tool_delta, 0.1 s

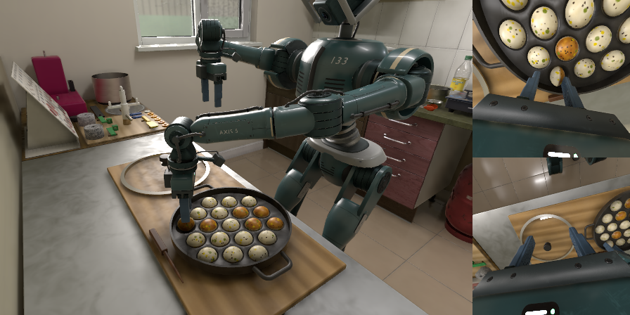R -77 243 904, 0 100 0, 57 0 -82, 68. L -119 437 569, 0 100 -2, 7 -2 -100, 44. Base. Camera 508, 1 45 89, 100 -2 0

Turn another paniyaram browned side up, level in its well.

R500500500500500500500 L506506495501501500500 B500500500
